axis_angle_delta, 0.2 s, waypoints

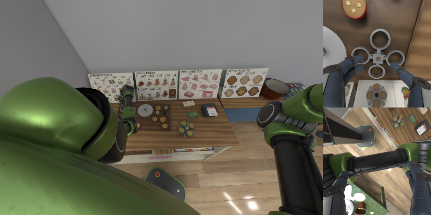R 274 -202 1500, 0 0 -100, 100 0 0, 126, tips 0 -75 146, 12 74 147, -12 74 147. L 432 661 869, 0 0 -100, -52 85 0, 61, tips 0 40 145, 12 -38 146, -12 -38 146. Base. Head 33 54. Camera 96 41 1706, 49 32 -81, 54 -84 0

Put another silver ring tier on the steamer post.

right position: 0.0 0.1 0.0
left position: 0.0 0.0 -0.2; rotation: -0.99 0.03 -0.10 0.1; gripper: 6.1; thumb: 0.0 0.0 0.0; index: 0.0 0.0 0.0; middle: 0.0 0.0 0.0
base: 0.0 0.0 0.0
